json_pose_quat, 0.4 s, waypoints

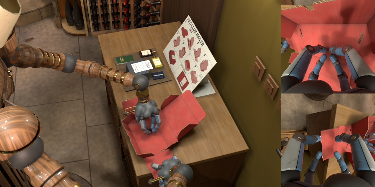R 616 -242 821, 0 49 -87, 71 61 35, 72, tips 0 -47 179, 44 0 179, 0 45 179, -45 -1 179. L 646 15 827, 3 -39 -92, -69 66 -30, 21, tips 0 20 178, 21 0 178, 0 -20 179, -22 0 179. Base. Camera 224 -901 2329, 24 59 -77, 93 -38 0
{"right": {"position": [0.616, -0.242, 0.821], "rotation": [0.096, -0.372, -0.893, -0.236], "gripper": 0.072, "thumb": [0.000, -0.047, 0.179], "index": [0.044, 0.000, 0.179], "middle": [0.000, 0.045, 0.179], "ring": [-0.045, -0.001, 0.179]}, "left": {"position": [0.646, 0.015, 0.827], "rotation": [0.061, 0.369, -0.908, 0.190], "gripper": 0.021, "thumb": [0.000, 0.020, 0.178], "index": [0.021, 0.000, 0.178], "middle": [0.000, -0.020, 0.179], "ring": [-0.022, 0.000, 0.179]}, "base": [0.000, 0.000, 0.000]}

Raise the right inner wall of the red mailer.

{"right": {"position": [0.617, -0.229, 0.838], "rotation": [0.093, -0.367, -0.896, -0.231], "gripper": 0.065, "thumb": [0.000, -0.042, 0.177], "index": [0.038, 0.000, 0.177], "middle": [0.000, 0.039, 0.177], "ring": [-0.040, 0.000, 0.177]}, "left": {"position": [0.645, 0.015, 0.820], "rotation": [0.061, 0.367, -0.908, 0.193], "gripper": 0.036, "thumb": [0.000, 0.035, 0.184], "middle": [0.000, -0.021, 0.179], "ring": [-0.021, 0.000, 0.179]}}
